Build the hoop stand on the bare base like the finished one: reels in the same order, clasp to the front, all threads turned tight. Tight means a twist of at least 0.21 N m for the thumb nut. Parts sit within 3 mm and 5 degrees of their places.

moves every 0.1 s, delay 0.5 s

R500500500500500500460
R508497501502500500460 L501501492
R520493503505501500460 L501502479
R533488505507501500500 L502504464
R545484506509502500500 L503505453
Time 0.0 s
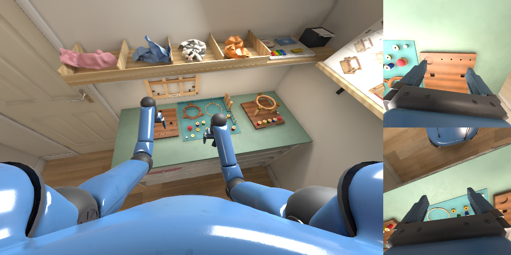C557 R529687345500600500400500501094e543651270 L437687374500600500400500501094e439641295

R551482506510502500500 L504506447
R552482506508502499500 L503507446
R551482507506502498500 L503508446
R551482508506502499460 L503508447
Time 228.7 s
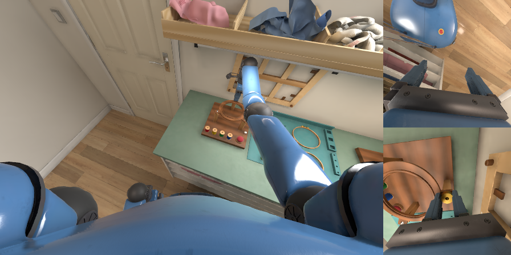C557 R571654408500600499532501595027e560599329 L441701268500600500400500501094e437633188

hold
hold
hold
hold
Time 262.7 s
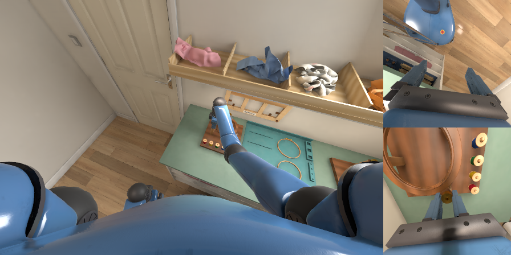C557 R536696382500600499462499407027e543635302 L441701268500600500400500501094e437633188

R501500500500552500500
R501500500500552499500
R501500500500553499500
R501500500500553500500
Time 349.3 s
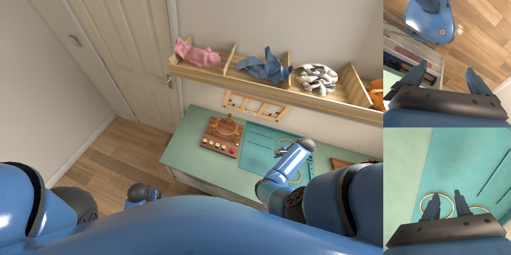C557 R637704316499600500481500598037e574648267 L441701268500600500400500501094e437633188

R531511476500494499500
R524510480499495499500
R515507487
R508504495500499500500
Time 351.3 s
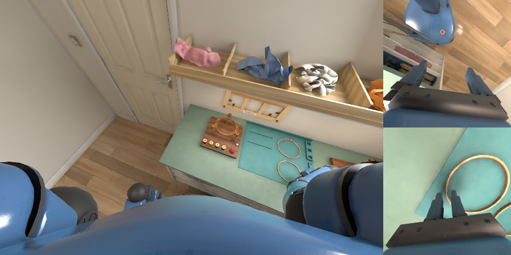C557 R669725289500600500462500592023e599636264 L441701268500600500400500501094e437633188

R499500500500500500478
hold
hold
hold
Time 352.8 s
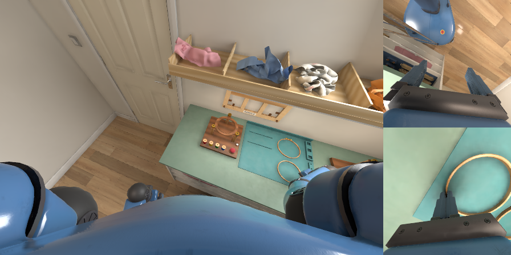C557 R669726290500600500461500592005e599636265 L441701268500600500400500501094e436633188

R467473534500489501500
R467474534500489501500
R466475534500489501500
R465477535500489500500
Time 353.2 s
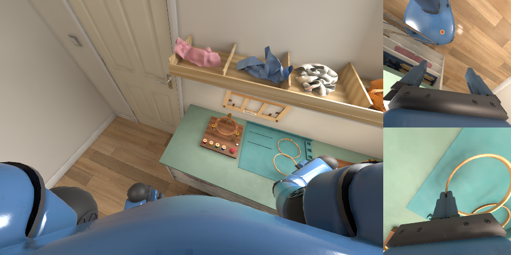C557 R659713301501600500451500587005e587643265 L441701268500600500400500501094e437633188

R465479535500489500500
R465481535500488501500
R465483536500488501500
R464485537500488500500
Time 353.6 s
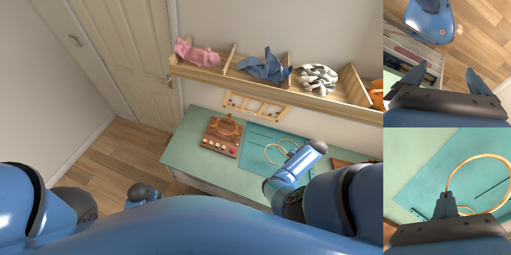C557 R644701315500600500437500578005e579646269 L441701268500600500400500501094e437633188

R463488537501488500500
R463491537501488501500
R463493537500488501500
R462495538500488500500
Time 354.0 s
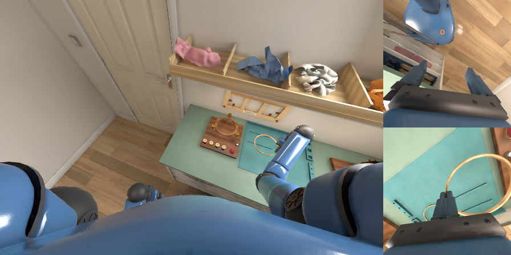C557 R629691331500600500424500565005e575646274 L441701268500600500400500501094e437633188

R463497538500488500500
R463501538500488501500
R463503537501488501500
R464506536501488500500
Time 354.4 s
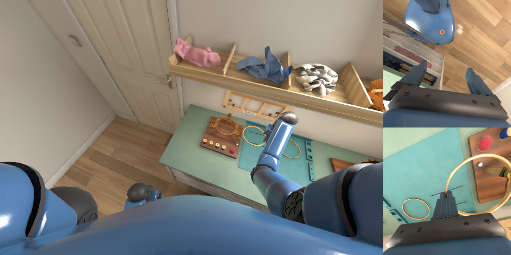C557 R613686348500600500414500550005e571644282 L441701268500600500400500501094e437633188

R466509534501489500500
R472513528500491500500
R479516520500493500500
R489514512
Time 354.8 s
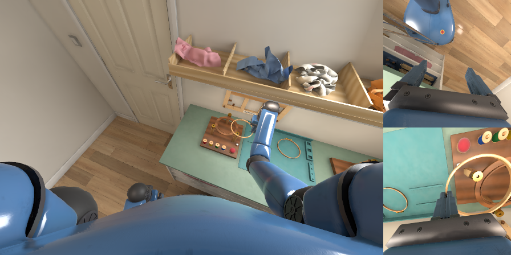C557 R597685365500600499406500533005e567640292 L441701268500600500400500501094e437633188

R496510504
R500505500
hold
hold
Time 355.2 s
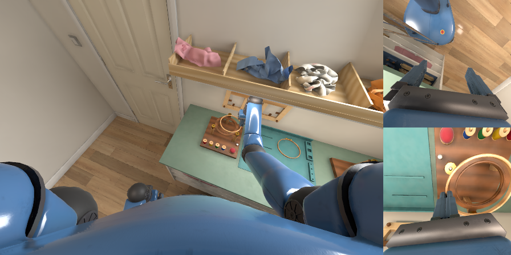C557 R582689379500600499402500517005e563634302 L441701268500600500400500501094e437633188

R500499500500499500500
hold
hold
hold
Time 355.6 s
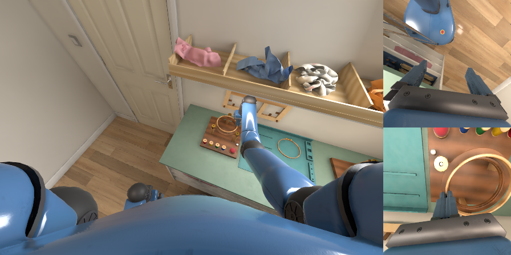C557 R579694383500600500401500514005e561632305 L441701267500600500400500501094e437633188

R500501500
R500503499
R500504499
R500504499
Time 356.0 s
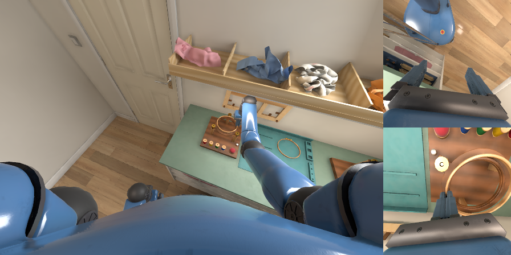C557 R579694383500600500401500513005e561632305 L441701268500600500400500501094e437633188

R500504500
R500504500
R500503500
R500503500
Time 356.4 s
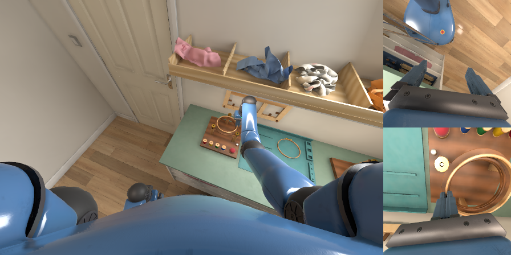C557 R579695382500600499401500513005e561632305 L441701268500600500400500501094e437633188

R500503500
hold
hold
R500501500500500500510
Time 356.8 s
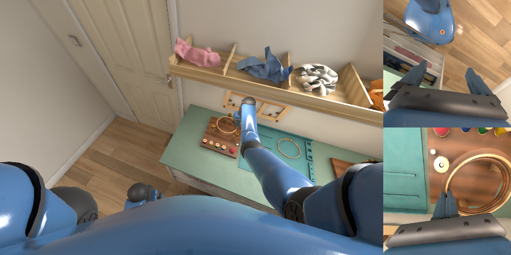C557 R579697382500600499401500513005e561632305 L441701268500600500400500501094e437633188

hold
hold
hold
hold
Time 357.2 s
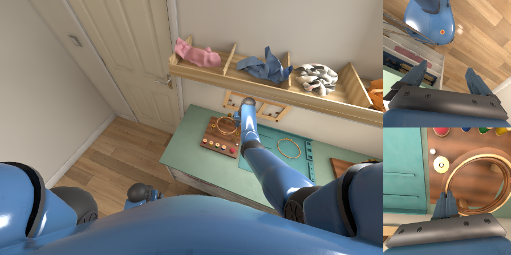C557 R579698383500600500401500513005e562632305 L441701268500600500400500501094e437633189

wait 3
R503490498500503500508
R507481496500507500500
R515480492500512500500
R521485489500516501500
R524490488500519501500
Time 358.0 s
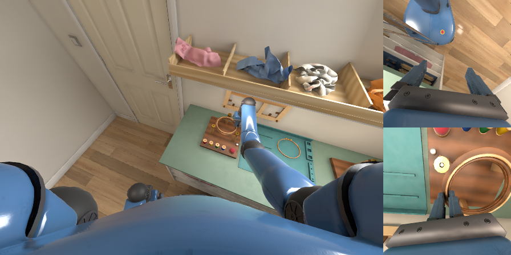C557 R579698383500600500401500513014e561632305 L441701268500600500400500501094e437633188

R524493487500519500500
R524495488500519500500
R524496488499519500500
R524497488499519500500
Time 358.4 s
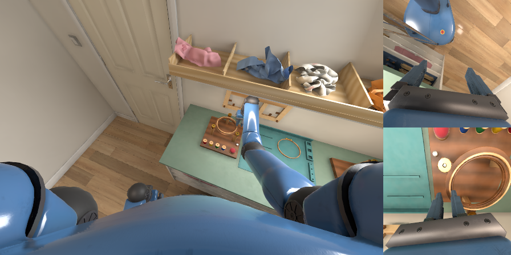C557 R583691380500600500403500524022e563633303 L441701267500600500400500501094e437633188

R524497488500519499500
R524497488500519500500
R524498487500519500500
R524498487500519500500
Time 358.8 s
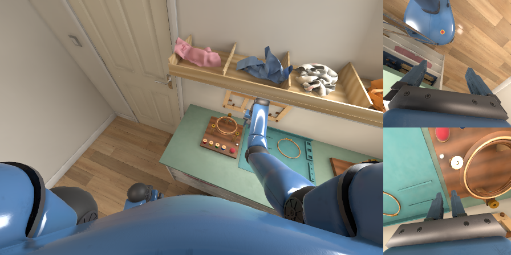C557 R593688375500600501414499551022e567635300 L441701268500600500400500501094e437633188

R524499488500519500500
R524498489500519500500
R523498488500519500500
R524498487500519499500
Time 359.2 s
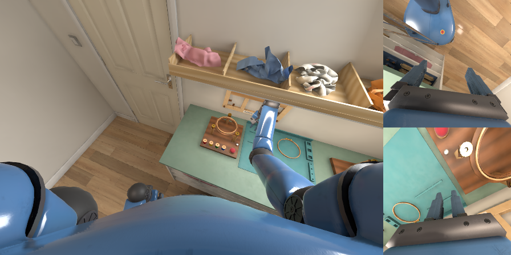C557 R604687369500600500432500573022e571635297 L441701268500600500400500501094e437633188

R524498488500519499500
R524498488500519500500
R524498488500519500500
R524499488500519500500
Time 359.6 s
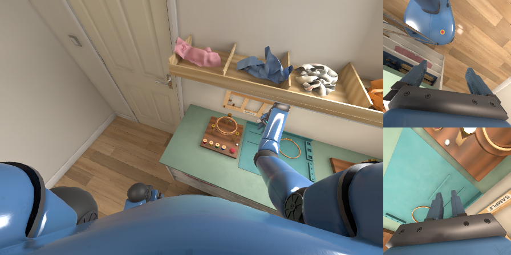C557 R615686364499600500456500590022e576635295 L441701268500600500400500501094e437633188

R524499488500518500500
R524498488500519500500
R524497488500519500500
R523498487499519500500
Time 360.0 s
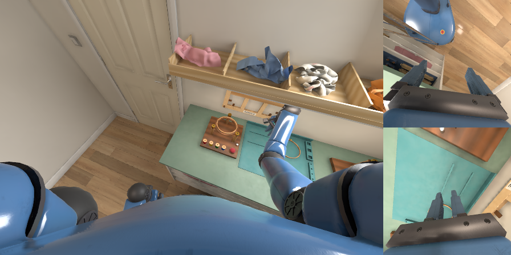C557 R625685358500600500485500599022e580635293 L441701268500600500400500501094e437633188

R523498487500519500500
R524498488500519499500
R524499488500519499500
R524499488500518500500
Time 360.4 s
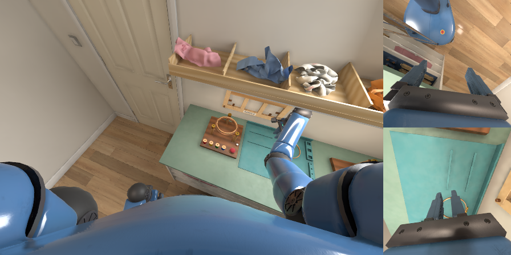C557 R636685353500600501514500599022e585633291 L441701268500600500400500501094e437633188

R524499488500519500500
R524499488500519500500
R523500488500518500500
R520501489500516500500
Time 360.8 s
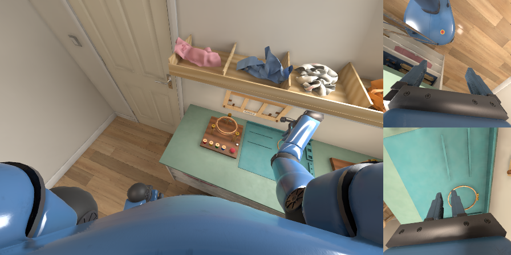C557 R646684347500600500542500591022e591631290 L441701268500600500400500501094e437633188

R517501492500513500500
R511501495500509500500
R505502497500505499500
R502501499
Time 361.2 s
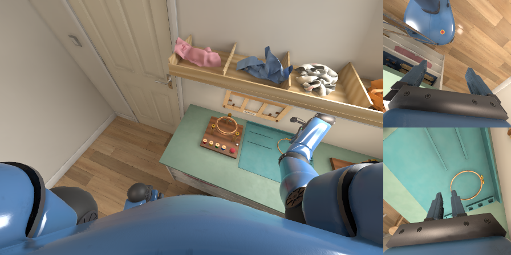C557 R657684342500600500566500575022e597627289 L441701268500600500400500501094e437633188

hold
R500499500
hold
hold
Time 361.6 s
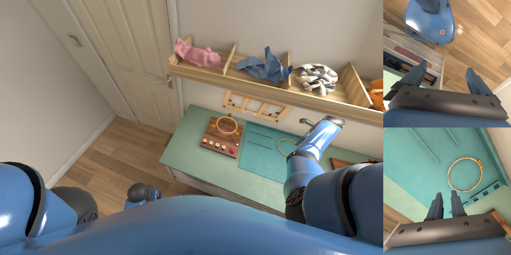C557 R664684338499600500580500560022e602624288 L441701268500600500400500501094e437633188

R500504500e500504500 L500504500e500504500
R500511500e500511500 L500511500e500511500
R500518500e500517500 L500518500e500518500
R500524500e500520500 L500523500e500521500
R500525500e500520500 L500525500e500521500
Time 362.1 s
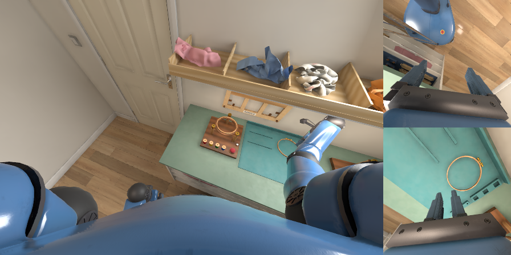C557 R665685338500600500581500559022e602624288 L441701268500600500400500501094e437633188

R500521500e500520500 L500522500e500520500
R500520500e500520500 L500520500e500520500
R500519500e500520500 L500518500e500520500
R499520500e500520500 L500520500e500520500
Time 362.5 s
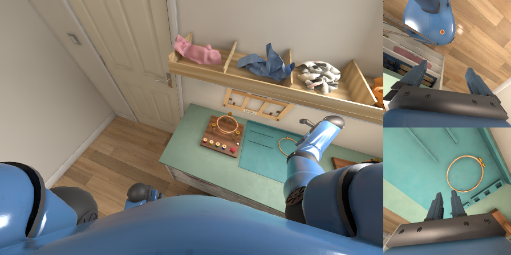C557 R665685338500600500581500559022e602624288 L441702268500600500400500501094e437633189

R500518500e500520500 L500520500e500520500
R500518500e500520500 L500519500e500520500
R500516500e500520500 L500515500e500520499
R500510500e500516500 L500509500e500516499
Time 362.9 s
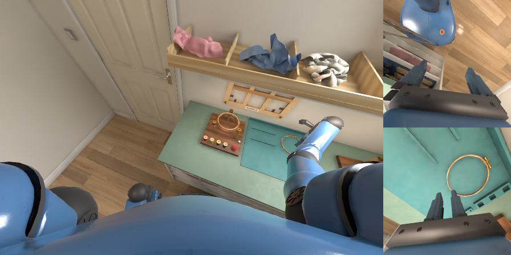C557 R665687338500600500581500559022e602624288 L441703268500600500400500501094e437633189

hold
hold
hold
hold
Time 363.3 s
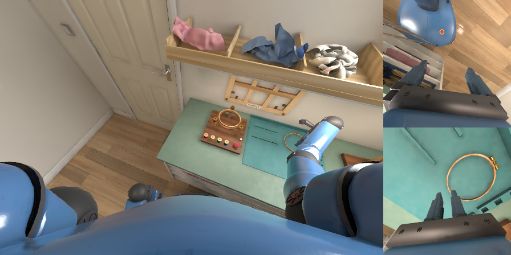C557 R665686338500600500581500559022e602624288 L441703268500600500400500501094e437633189

hold
R500507500
R500514500
R499512500
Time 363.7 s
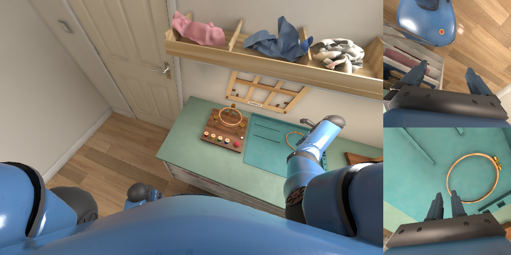C557 R665685338500600500581500559022e602624288 L441701268500600500400500501094e437633188

R500507500
R500504500
hold
hold
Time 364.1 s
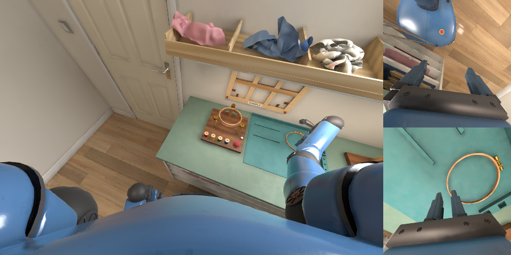C557 R665687338500600500581500559022e602624288 L441701268500600500400500501094e437633188

hold
hold
R500508501
R500517501
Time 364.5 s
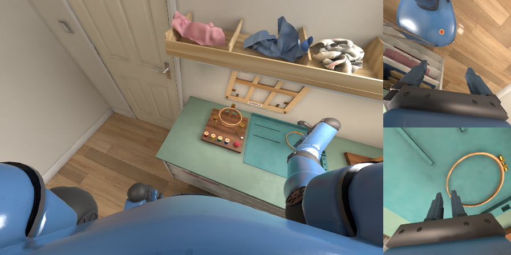C557 R665690338500600500581500559022e602623288 L441701268500600500400500501094e436633188

R500519501
R500518501500501500500
R500514501
R500511500
R500506500
hold
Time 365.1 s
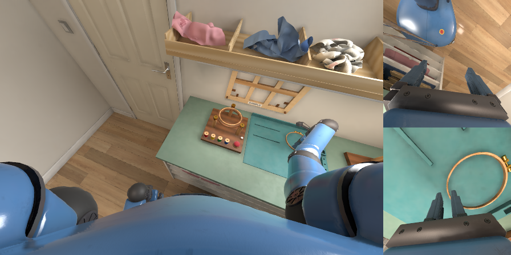C557 R665694338500600500581500559022e603622289 L442701268500600500400500501094e437633188

hold
R500500499500500500478
hold
hold
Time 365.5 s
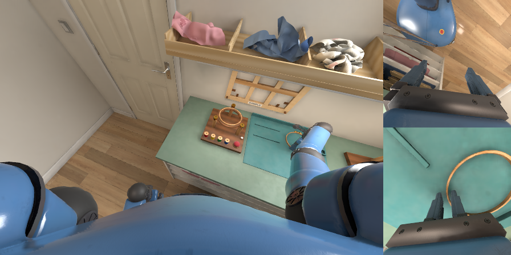C557 R665700338500600500582500558022e604620291 L441701268500600500400500501094e436633188

hold
hold
hold
hold
hold
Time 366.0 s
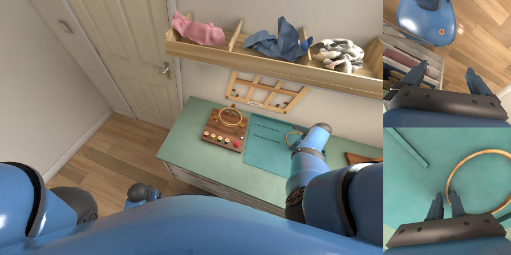C557 R665701338500600500582500558014e604619291 L441701268500600500400500501094e436633188

R497491503500496500500
R493482505500492500500
R487479508500488500500
R483480510500484500500
R482481511500481500500
R481482512500481500500
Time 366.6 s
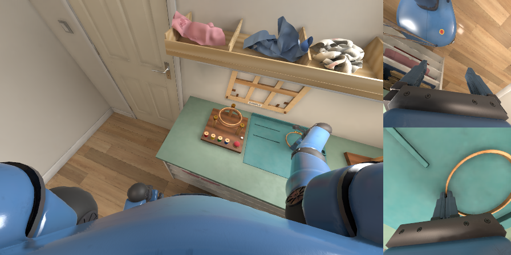C557 R665701338500600500581500558005e604619291 L441701268500600500400500501094e436633188

R482483512500482500500
R482483512500482501500
R482484511500481501500
R482484511500481500500
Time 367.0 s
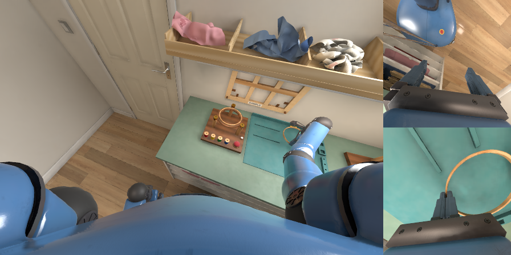C557 R659692342500600500567500574005e599625290 L441701268500600500400500501094e437633188

R482485511500482500500
R482485512500482500500
R482485512500482500500
R482486512500482500500
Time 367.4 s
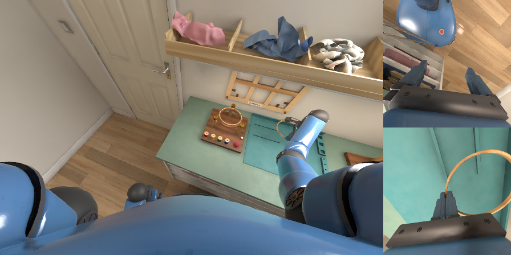C557 R651684347500600500543500590005e594628291 L441701268500600500400500501094e436633188

R482488511500481500500
R481488511500481500500
R482488511500482500500
R482489512500482501500
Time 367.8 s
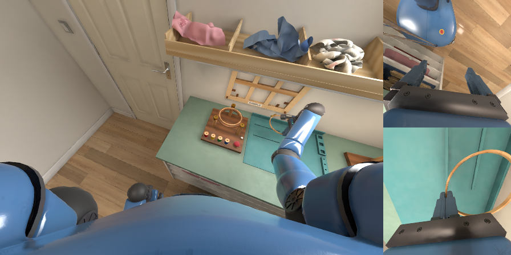C557 R643677353500600500516500599005e590629293 L441701268500600500400500501094e436633188

R482490512500482501500
R482490512500482500500
R483491512502482498500
R483491512503482498500
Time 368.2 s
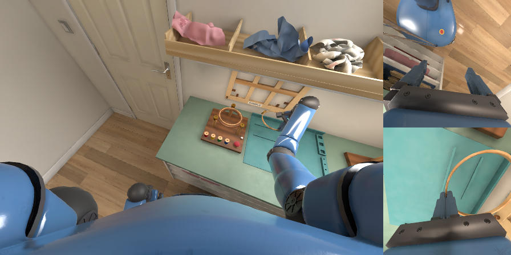C557 R635672358500600500487500599005e587629295 L441701268500600500400500501094e436633188

R482492511503482498500
R482493512503482498500
R482494512502482498500
R482494512501482498500
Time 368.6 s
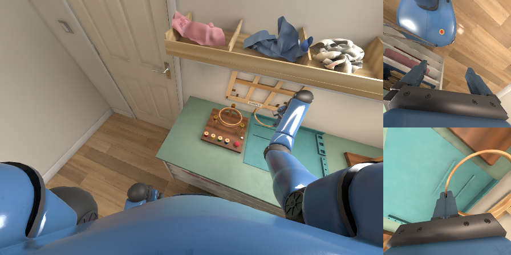C557 R627667363500600501460500592005e584629298 L441701268500600500400500501094e436633188

R482495512501481499500
R482495512501481499500
R482496512500482499500
R482497511500482499500
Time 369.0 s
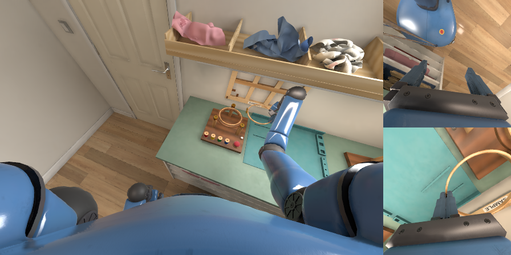C557 R619664369503600505436498577005e580630300 L441701268500600500400500501094e437633189

R482498511500482499500
R482498511499482499500
R481498511498481500500
R482499511498481500500
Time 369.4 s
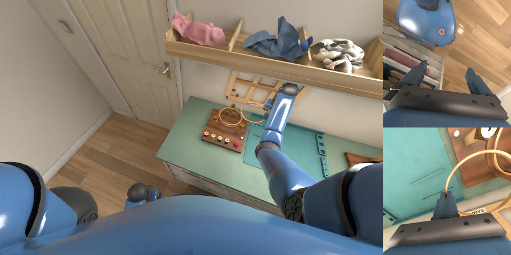C557 R611662374504600508417499555005e576630302 L441701268500600500400500501094e436633188

R482500511497482501500
R482501510496482501500
R482501510496482501500
R482502510497482501500
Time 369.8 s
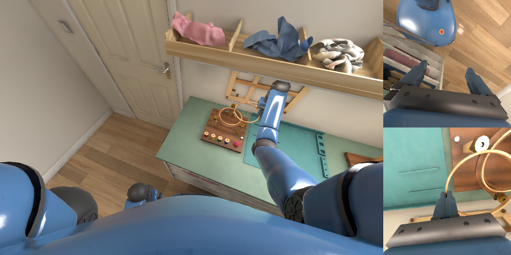C557 R603661379503600507405501530005e573629305 L441701268500600500400500501094e436633188

R482501511499482500500
R482502511500482500500
R481502512500482500500
R482503512500482500500
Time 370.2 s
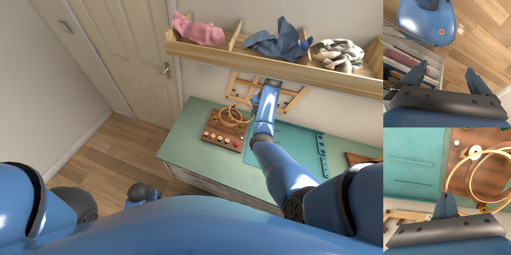C557 R595662384501600502400501502005e570625309 L441701268500600500400500501094e436633188

R482504511500482500500
R483504511500482500500
R484503510500484500500
R487504508500487501500
